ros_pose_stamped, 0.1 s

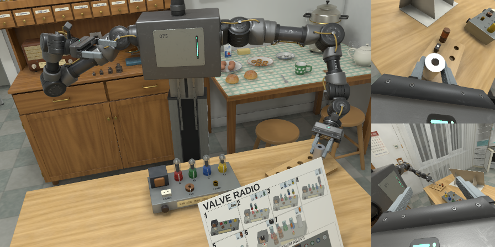R 336 -255 523, 22 97 -7, 97 -22 -2, 110. L 435 548 86, 65 -49 -58, -60 -80 0, 38. Base. Camera 1503 130 912, -85 -8 -53, -5 100 -7
right_pose: {position: {x: 0.3358, y: -0.2546, z: 0.5231}, orientation: {x: -0.577, y: -0.450, z: -0.528, w: 0.432}}
right_gripper: {position: 0.1100}
left_pose: {position: {x: 0.4351, y: 0.5478, z: 0.0862}, orientation: {x: 0.842, y: -0.282, z: 0.437, w: 0.147}}
left_gripper: {position: 0.0376}
base: {forward: 0.0000, left: 0.0000, turn_left: 0.000}

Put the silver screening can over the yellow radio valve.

right_pose: {position: {x: 0.3354, y: -0.2548, z: 0.5231}, orientation: {x: -0.577, y: -0.450, z: -0.528, w: 0.432}}
left_pose: {position: {x: 0.4352, y: 0.5479, z: 0.1060}, orientation: {x: 0.841, y: -0.282, z: 0.437, w: 0.147}}
left_gripper: {position: 0.0316}
